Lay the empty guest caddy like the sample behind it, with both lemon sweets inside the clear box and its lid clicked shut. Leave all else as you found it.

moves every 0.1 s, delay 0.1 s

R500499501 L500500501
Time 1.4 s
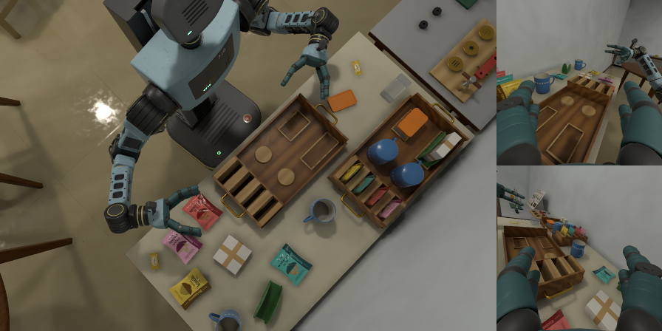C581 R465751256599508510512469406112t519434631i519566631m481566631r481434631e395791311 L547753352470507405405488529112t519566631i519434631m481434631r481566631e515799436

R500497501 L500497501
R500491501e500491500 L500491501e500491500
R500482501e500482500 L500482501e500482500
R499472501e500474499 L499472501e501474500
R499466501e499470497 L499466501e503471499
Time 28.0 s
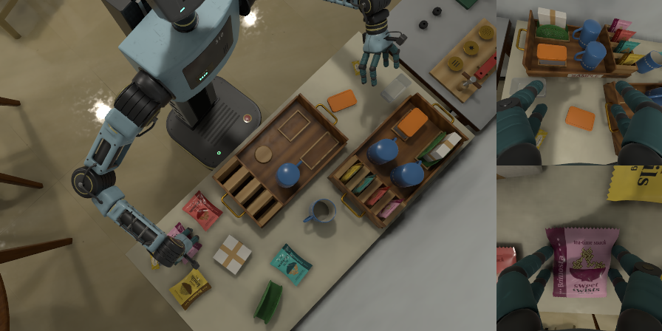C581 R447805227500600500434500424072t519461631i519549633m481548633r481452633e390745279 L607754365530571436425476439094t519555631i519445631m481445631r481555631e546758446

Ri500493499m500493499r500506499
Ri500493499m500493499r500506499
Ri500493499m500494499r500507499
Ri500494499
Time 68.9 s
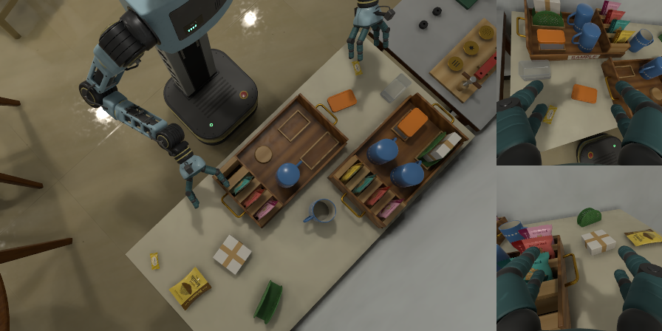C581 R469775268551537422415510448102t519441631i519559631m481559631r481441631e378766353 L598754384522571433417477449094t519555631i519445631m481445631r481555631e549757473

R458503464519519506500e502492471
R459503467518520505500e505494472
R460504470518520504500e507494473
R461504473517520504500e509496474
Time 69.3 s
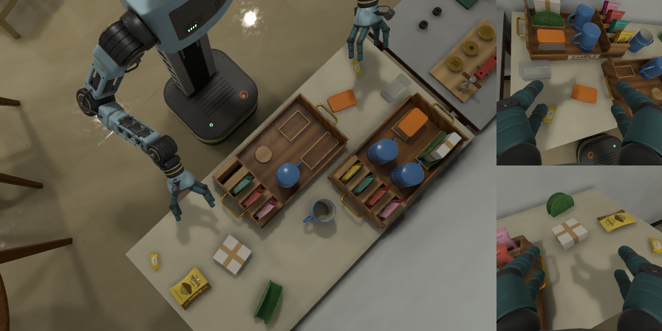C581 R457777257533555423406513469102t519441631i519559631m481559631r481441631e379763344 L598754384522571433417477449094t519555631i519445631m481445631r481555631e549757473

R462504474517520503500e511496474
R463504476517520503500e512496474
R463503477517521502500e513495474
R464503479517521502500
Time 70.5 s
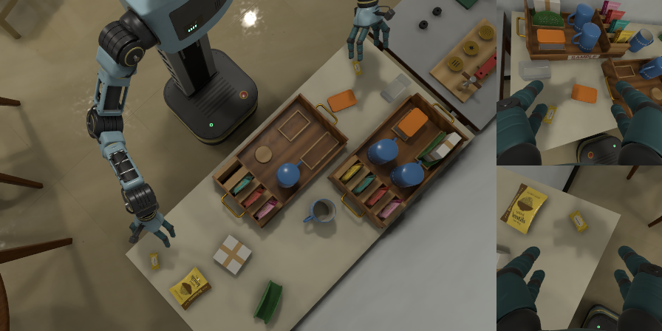C581 R422782237490591460409509541102t519441631i519559631m481559631r481441631e390757323 L598754384522571433417477449094t519555631i519445631m481445631r481555631e549757473

R466504492516520495500
R466504496516520494500
R467505499516520493500
R468505504516519492500
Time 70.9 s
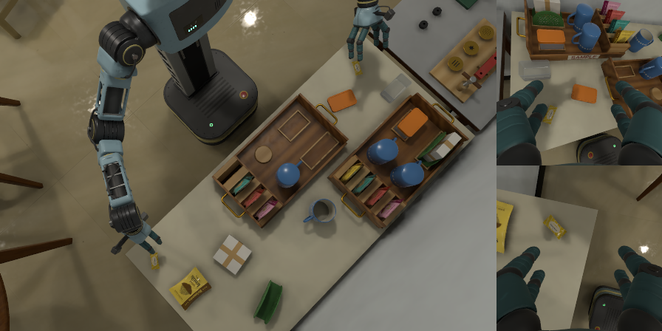C581 R411784236490597479420505560102t519441631i519559631m481559631r481441631e394753318 L598754384522571433417477449094t519555631i519445631m481445631r481555631e549757473

R469505507516518491500
R469505510516517490500
R471505510515516490500
R478503508511512493500
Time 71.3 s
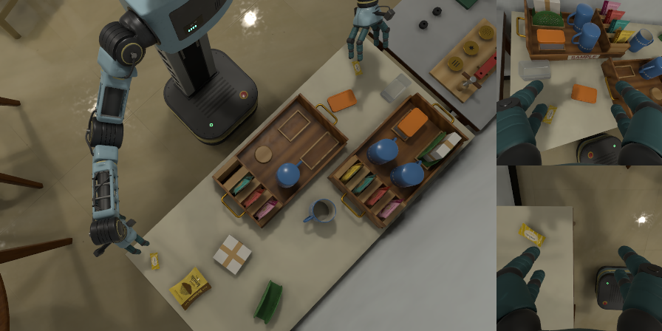C581 R403786238497600495432502573102t519441631i519559631m481559631r481441631e394749314 L598754384522571433417477449094t519555631i519445631m481445631r481555631e549757473

hold
hold
hold
R500499502500500500500
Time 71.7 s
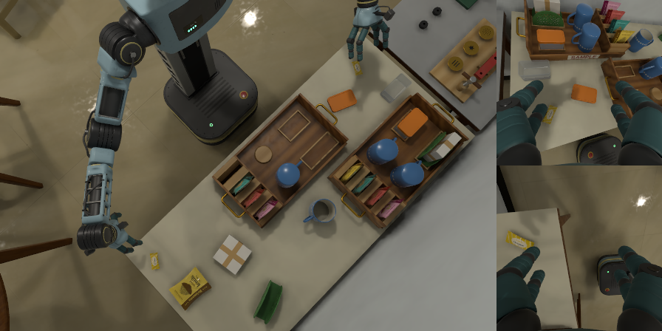C581 R400786239500600501436499577102t519441631i519559631m481559631r481441631e394748313 L598754384522571433417477449094t519555631i519445631m481445631r481555631e549757473

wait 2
B505500500
B514500500
B525500500
B535501500
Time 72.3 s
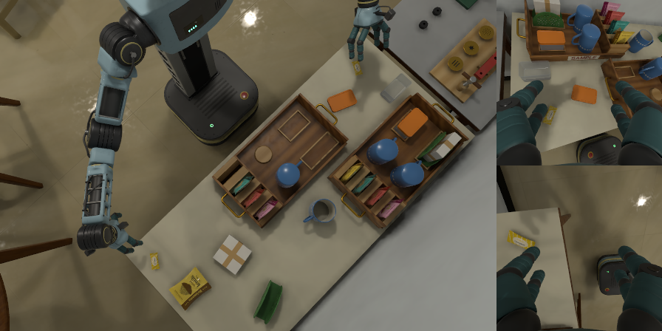C581 R403786236500600500436500577102t519441631i519559631m481559631r481441631e398748310 L601753381522570432417477449094t519555631i519445631m481445631r481555631e552757469

B544501500
B551501500
B555501499
B558501499
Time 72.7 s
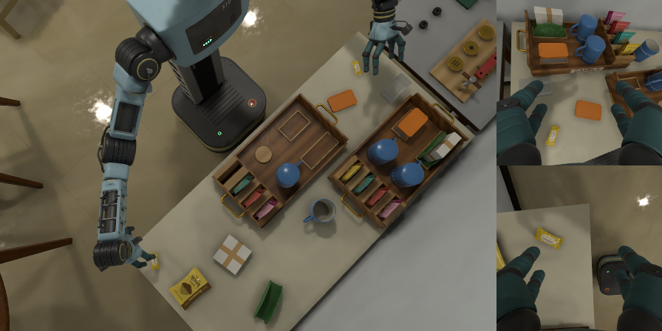C581 R416786223500600500436500577102t519441631i519559631m481559631r481441631e412748295 L614754369522571433417477449094t519555631i519445631m481445631r481555631e567757455

B560501500
B560501500
B557501500
B553500500
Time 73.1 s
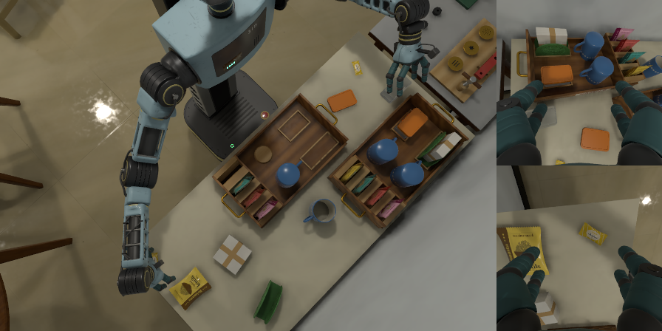C581 R433786206500600501436499577102t519441631i519559631m481559631r481441631e429748278 L632754351521571433417477449094t519555631i519445631m481445631r481555631e584757438

B547500500
B539500500
B530501500
B520501500
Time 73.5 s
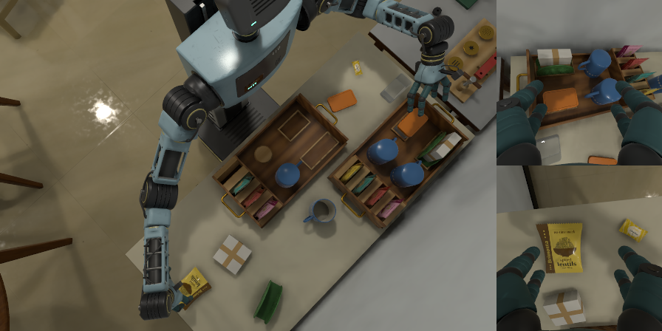C581 R447787192500600501436499577102t519441631i519559631m481559631r481441631e441748266 L645754337521571433417477449094t519555631i519445631m481445631r481555631e596757426

B509500499
hold
R498499502
hold
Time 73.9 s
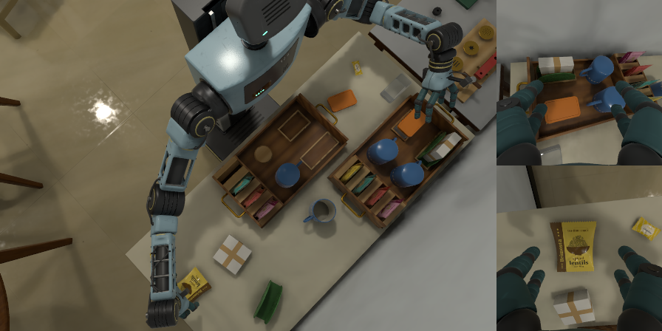C581 R448786191500600501436500577102t519441631i519559631m481559631r481441631e442748265 L647754335521571433417477449094t519555631i519445631m481445631r481555631e597757424

hold
hold
hold
hold
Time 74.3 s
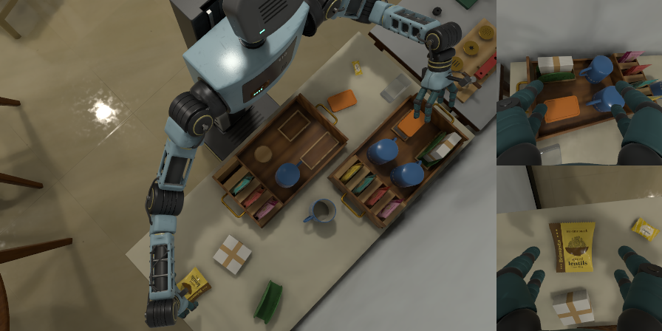C581 R448786190500600501436499577102t519441631i519559631m481559631r481441631e442748265 L647754335521571433417477449094t519555631i519445631m481445631r481555631e597757424

R503508498500499500500t500498500i500502500m500502500r500498500
R507519494
R508530494499499500500r500498500
R506536495499499500500
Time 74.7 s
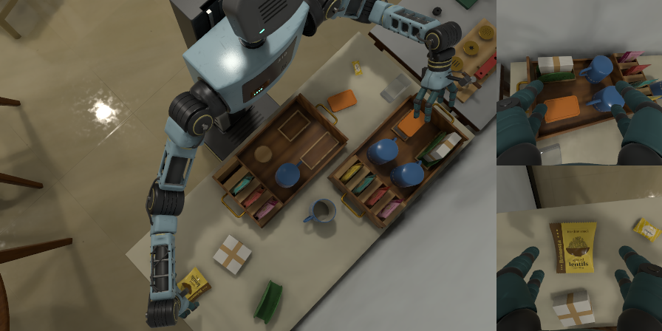C581 R449790189500600501436499577106t519439631i519561631m481561631r481440631e444748264 L647754335521571433417477449094t519555631i519445631m481445631r481555631e597757424

R503536498
R501533500
R500528501
R499522501
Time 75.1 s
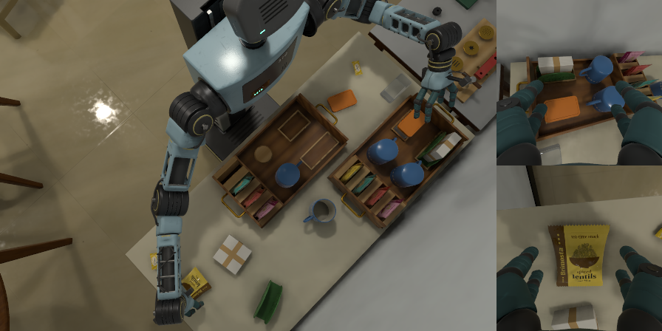C581 R450801188500600500435500576106t519439631i519561631m481561631r481439631e447750264 L647754335521571433417477449094t519555631i519445631m481445631r481555631e597757424

R500514502
R500507502
hold
hold
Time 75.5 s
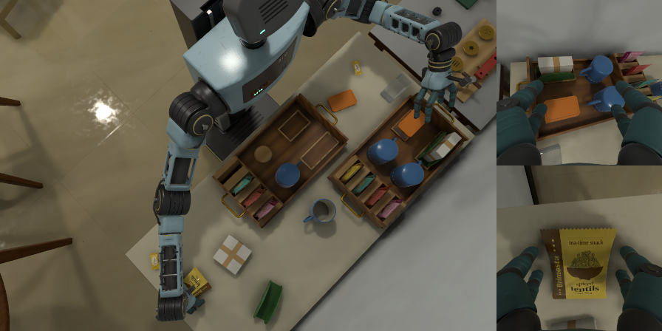C581 R450805188500600500435500576106t519439631i519561631m481561631r481439631e447751265 L647754335521571433417477449094t519555631i519445631m481445631r481555631e597757424

hold
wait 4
Rt500517500i500491501m500490501r500509501
R500499501t500520501i500486502m500486502r500514502
Rt500520500i500487502m500486502r500513502
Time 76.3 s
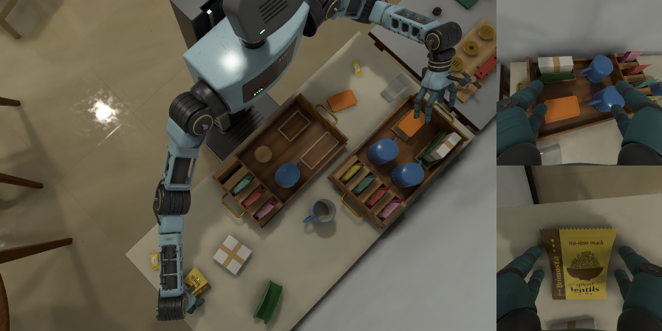C581 R450805188500600500435500576087t519452631i519555632m481554632r481445632e447751265 L647754335521571433417477449094t519555631i519445631m481445631r481555631e597757424

Ri500488501m500488501r500512501
Ri500491500m500490500r500509500
Rt500503500i500492499m500492499r500507499
Ri500493499m500493499r500507499
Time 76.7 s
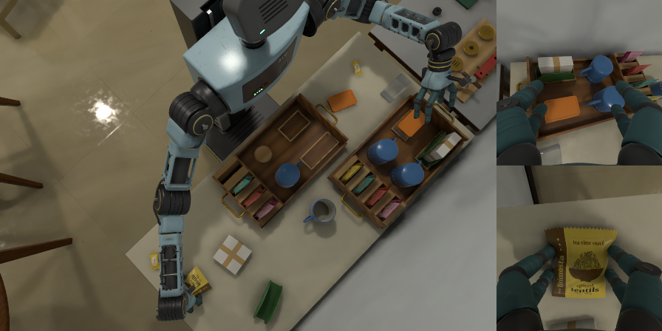C581 R450805188500600500435500576065t519462631i519543632m481542632r481457632e447751265 L647754335521571433417477449094t519555631i519445631m481445631r481555631e597757424

Ri500493499m500494499r500506499
Ri500495499m500496499r500505499
hold
hold
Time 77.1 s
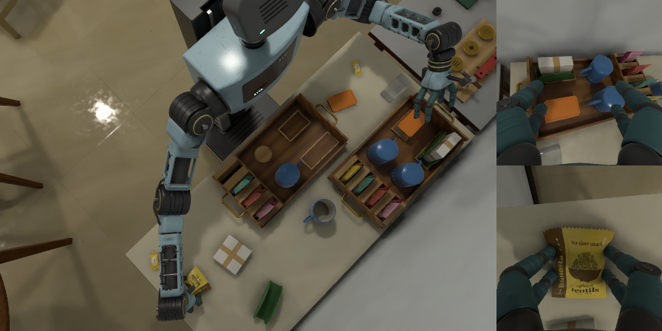C581 R450805188500600500435500576061t519462631i519539631m481539631r481461631e447751265 L647754335521571433417477449094t519555631i519445631m481445631r481555631e597757424

hold
R500487501
R501475501
R508463498497497502500
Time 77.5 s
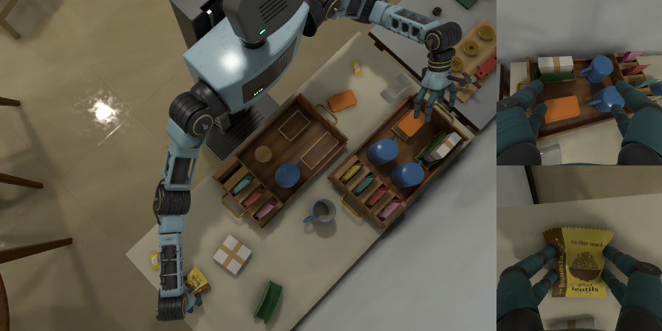C581 R450803188500600500435500576060t519462631i519538631m481539631r481462631e447751265 L647754335521571433417477449094t519555631i519445631m481445631r481555631e597757424

R517458495495494504500
R529460490491489507500
R538465487489485508500
R545472485487482509500
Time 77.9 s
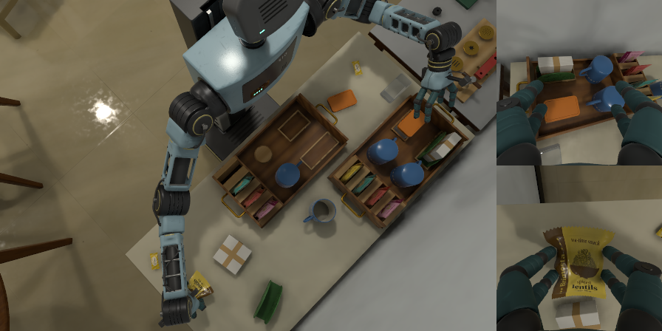C581 R459790185493599490427502568060t519462631i519538631m481538631r481462631e448750264 L647754335521571433417477449094t519555631i519445631m481445631r481555631e597757424

R547477484486481509500e511500496
R547481487485481508500
R547483490485480507500
R547484496485480506500
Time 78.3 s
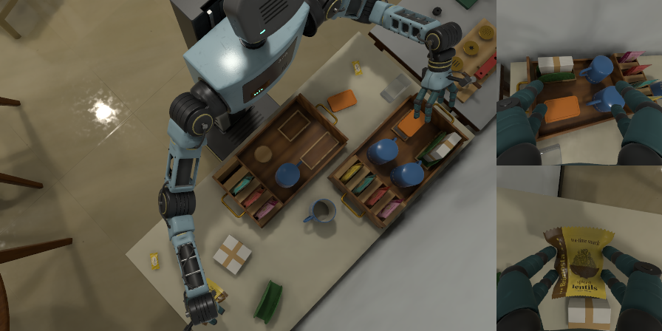C581 R472784181488596475416504554060t519462631i519538631m481538631r481462631e451751263 L647754335521571433417477449094t519555631i519445631m481445631r481555631e597757424

R547484501485479506500
R547484506485479505500
R546484510485479504500
R545485513485479504500
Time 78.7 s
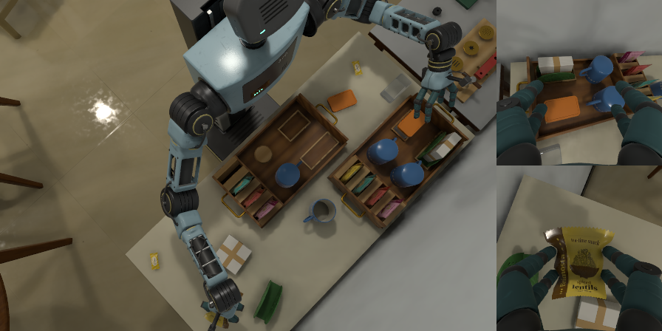C581 R486780181490590458406505533060t519462631i519538631m481538631r481462631e452754265 L647754335521571433417477449094t519555631i519445631m481445631r481555631e597757424

R545485516486478503500
R545485518486478502500e494507508
R545484520486478501500e493505508
R544484522486478500500
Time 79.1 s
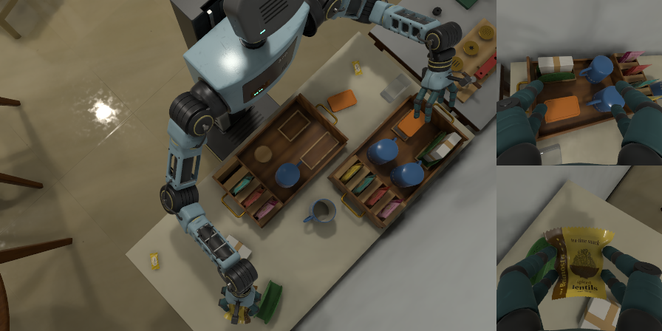C581 R502774187500581441400505507060t519462631i519538631m481538631r481462631e450756268 L647754335521571433417477449094t519555631i519445631m481445631r481555631e597757424

R544485524486478500500
R544485525486478499500
R544485526486478499500
R544484527486478497500e494505507
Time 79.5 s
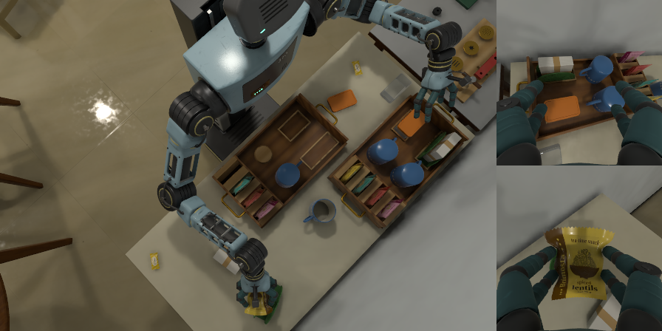C581 R514770193514573433401505486060t519462631i519538631m481538631r481462631e448758271 L647754335521571433417477449094t519555631i519445631m481445631r481555631e597757424

R544484529486478497500e493504506
R544485530486478496500
R544485532487478495500
R544485534487478494500
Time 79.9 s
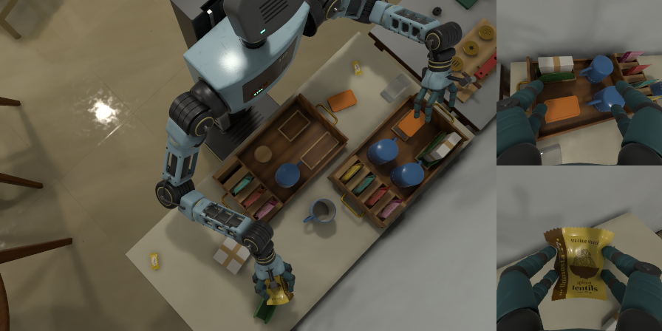C581 R530764203535560428409505460060t519462631i519538631m481538631r481462631e447760273 L647754335521571433417477449094t519555631i519445631m481445631r481555631e597757424

R544485536487478493500
R544484538486478492500e497505508
R544484540486478491500e498505507
R544485544487479491500e499506508
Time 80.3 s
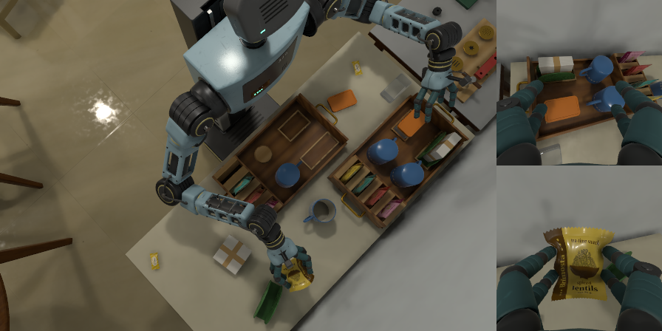C581 R543760214553548430419504442060t519462631i519538631m481538631r481462631e446762275 L647754335521571433417477449094t519555631i519445631m481445631r481555631e597757424

R544485547487479490500e502508509
R544485551487480489500e505510511
R543485554488480488500
R541486557488482488500
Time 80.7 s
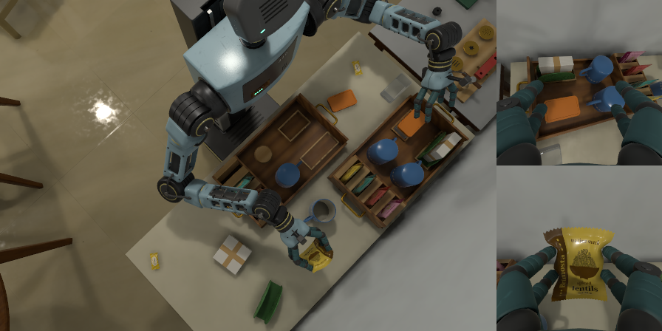C581 R556755229571532438433503426060t519462631i519538631m481538631r481462631e447765279 L647754335521571433417477449094t519555631i519445631m481445631r481555631e597757424

R539486560489483488500
R537487560490484488500e514517520
R535487558490485488500e515516519
R532488554491487488500e515514518
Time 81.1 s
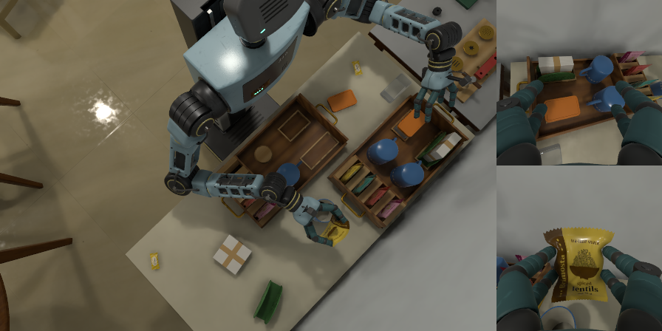C581 R569751247584516448447502415060t519462631i519538631m481538631r481462631e451770285 L647754335521571433417477449094t519555631i519445631m481445631r481555631e597757424

R529490548492488489500e516513518
R524492541494490491500e515511517
R520493534495492492500e513509515
R513495524e509506510
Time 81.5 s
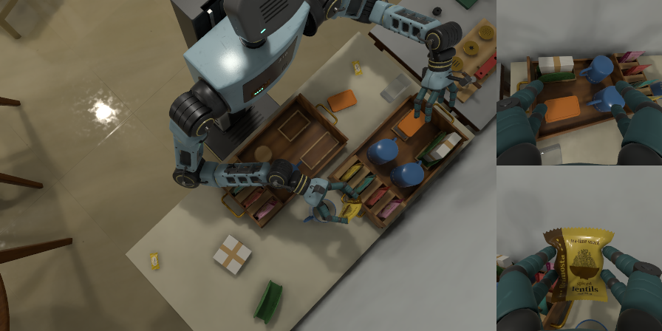C581 R577748261590504457457500410060t519462631i519538631m481538631r481462631e456774291 L647754335521571433417477449094t519555631i519445631m481445631r481555631e597757424

R506497513498497497500e505503505
hold
hold
R499499500
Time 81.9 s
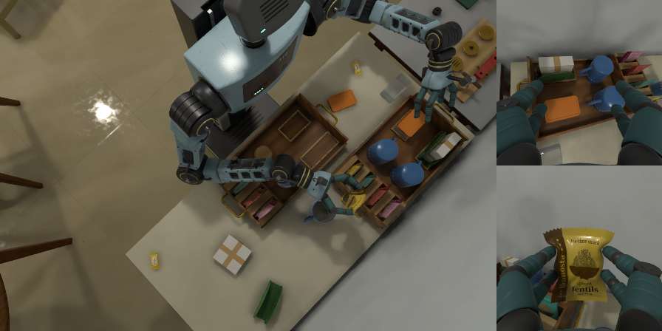C581 R579747265591501459459500409060t519462631i519538631m481538631r481462631e457775292 L647754335521571433417477449094t519555631i519445631m481445631r481555631e597757424

hold
hold
hold
R498500500
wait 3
B499500499
B493499495
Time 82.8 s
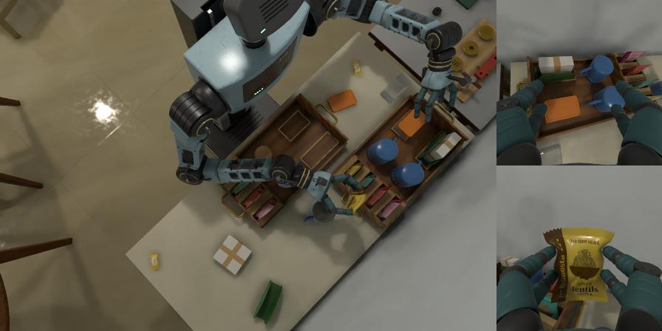C581 R579748265591501460460500409060t519462631i519538631m481538631r481462631e457775292 L647754335521571433417477449094t519555631i519445631m481445631r481555631e597757424

R498499500 B483497487
B470494476
B457492467
B447491459
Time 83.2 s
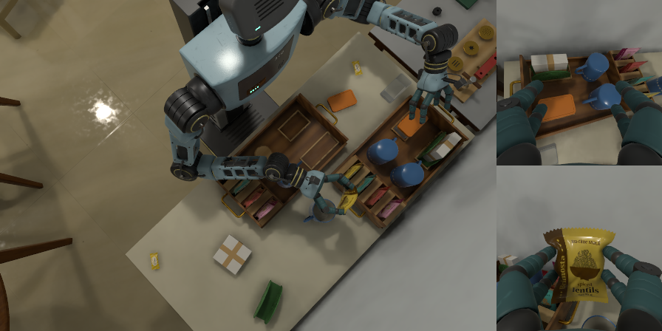C581 R567748265589501455455500411060t519462631i519538631m481538631r481462631e443775301 L639754333518571432415476453094t519555631i519445631m481445631r481555631e591757425

B440491454
B435490449
B433490448
B434490448
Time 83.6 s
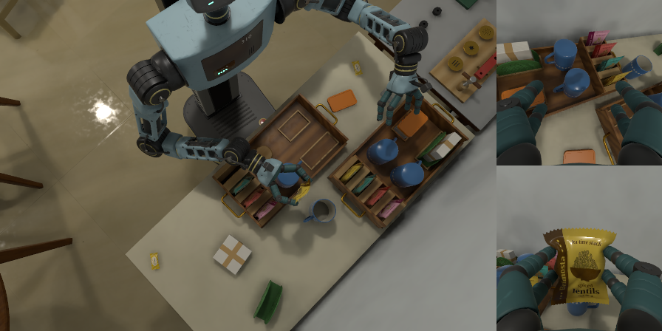C581 R527747275581501442442500419060t519462631i519538631m481538631r481462631e413775326 L608754331507571430409477467094t519555631i519445631m481445631r481555631e577757427

B438491452
B444491456
B452492463
B463494471
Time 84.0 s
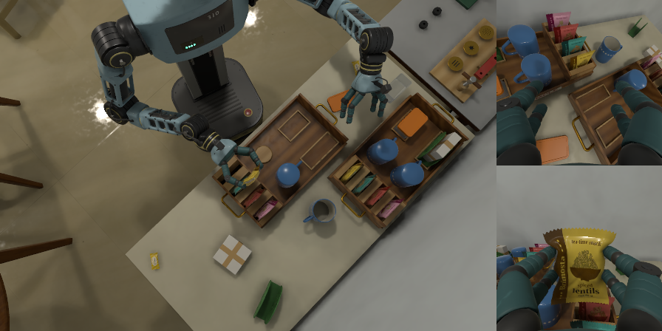C581 R498747286574500433433500426060t519462631i519538631m481538631r481462631e389775352 L585754332499571429405477478094t519555631i519445631m481445631r481555631e565757431

B475496480
B488498490
hold
hold
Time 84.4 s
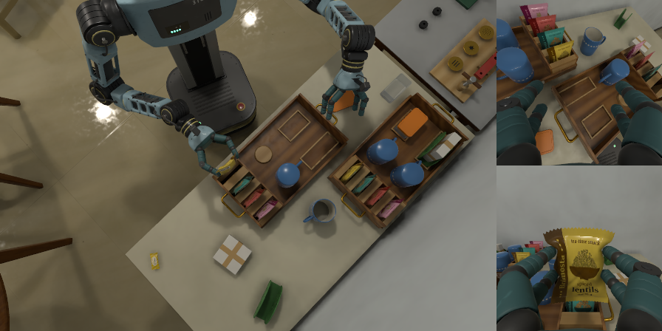C581 R486747292571500429429500429060t519462631i519538631m481538631r481462631e383775360 L576753333496570429404477482094t519555631i519445631m481445631r481555631e562757433

hold
hold
hold
hold
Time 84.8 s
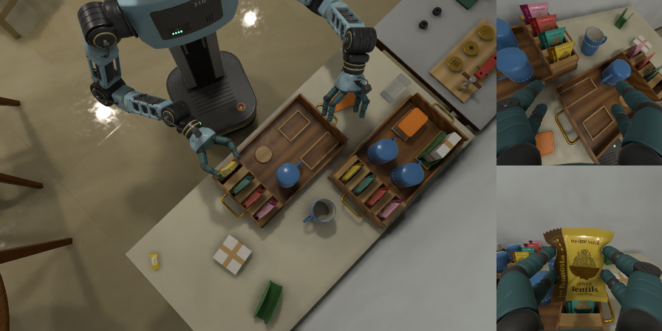C581 R487748291571501429429500429060t519462631i519538631m481538631r481462631e383775360 L576754332496571429404477482094t519555631i519445631m481445631r481555631e562757433

hold
hold
hold
hold
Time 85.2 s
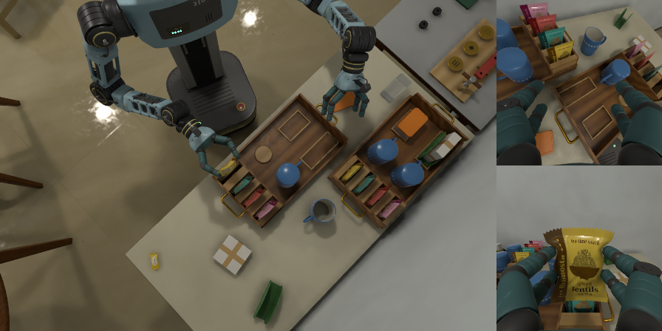C581 R487747291571501429429500429060t519462631i519538631m481538631r481462631e383775360 L576754332496571429404477482094t519555631i519445631m481445631r481555631e562757433

R498508501
R498517501
R497528502500501500500
R497535502
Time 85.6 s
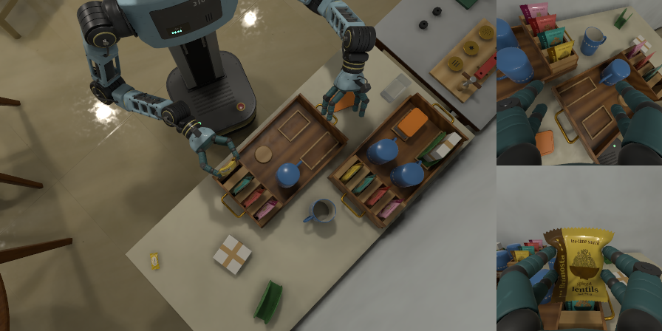C581 R487753291571501429429500429060t519462631i519538631m481538631r481462631e383775363 L576754332496571429404477482094t519555631i519445631m481445631r481555631e562757433

R497538503
R497538502
R497535501
R498530501
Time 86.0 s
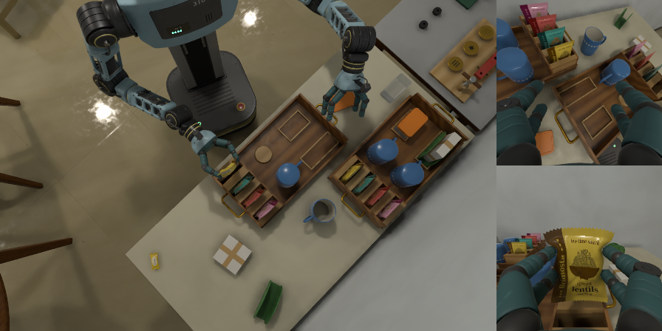C581 R486763291570501429429500430060t519462631i519538631m481538631r481462631e384778371 L576754333496571429404477482094t519555631i519445631m481445631r481555631e562757433

R499520501500500499500
R499511501
hold
hold
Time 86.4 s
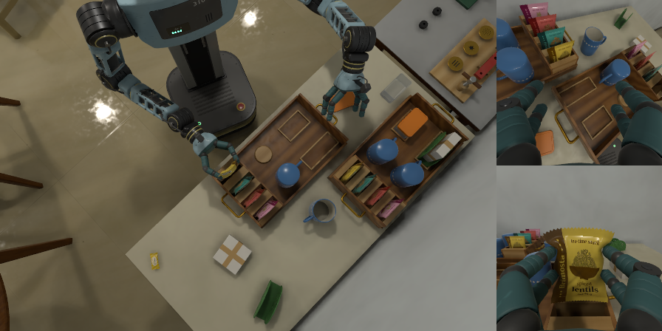C581 R486768291570500429429500430060t519462631i519538631m481538631r481462631e386778375 L576754332496571429404477482094t519555631i519445631m481445631r481555631e562757433

hold
hold
R499511500501501502500e499500499
R499522500503501504500
R499531500504501505500
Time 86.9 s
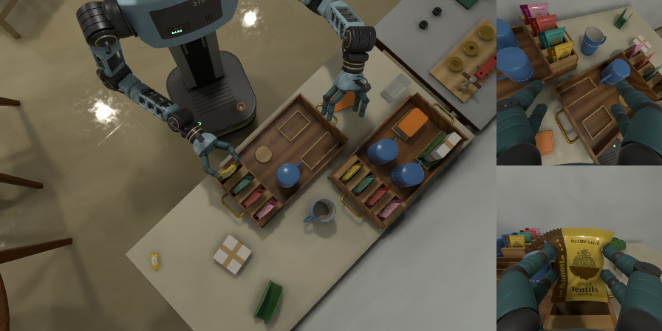C581 R486771291570502428428500430060t519462631i519538631m481538631r481462631e386778375 L576754332496571429404477482094t519555631i519445631m481445631r481555631e562757433

R500534500505500505500
R500532500505500504500
R500527500504500504500
R499518500
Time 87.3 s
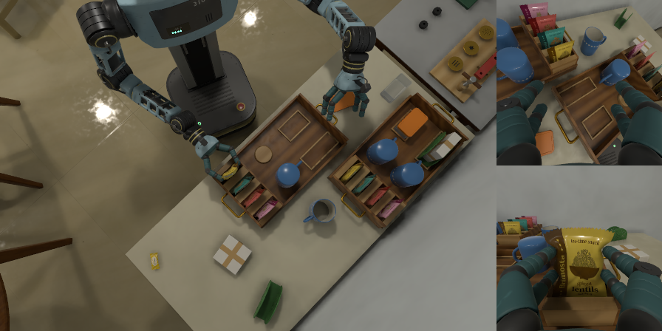C581 R487781291569508429428500430060t519462631i519538631m481538631r481462631e387779376 L576754332496571429404477482094t519555631i519445631m481445631r481555631e562757433

hold
hold
hold
hold
hold
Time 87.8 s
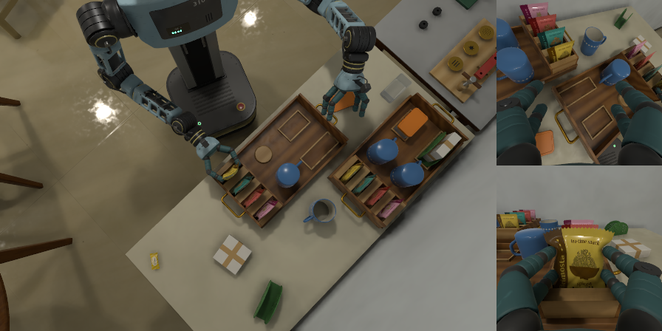C581 R486784291569510429428499430060t519462631i519538631m481538631r481462631e387779376 L576754332496571429404477482094t519555631i519445631m481445631r481555631e562757433

Rt500486500i500513500m500513500r500487500 L493502491500504498500t500503500i500497500m500497500r500503500
Rt500474499i500526499m500526499r500474499 L487504480500509495500
Rt500476498m500525499r500474498 L480508468500515493500
Rt500490499i500512499m500512499r500487499 L475510459500519491500
Rt500501500i500502500m500501500r500499500 L471511454500522490500e501496460
